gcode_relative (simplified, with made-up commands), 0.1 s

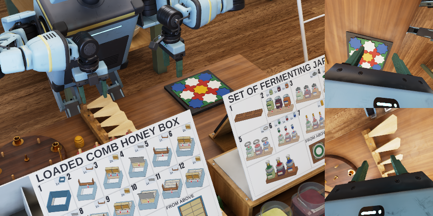R 354 -124 130, 0 -1 -100, 14 99 -1, 64. L 359 190 132, 0 0 -100, -100 1 0, 80. Base. Camera 1684 -549 1132, -70 36 -62, 50 86 -6

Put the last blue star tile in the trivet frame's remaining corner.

M2
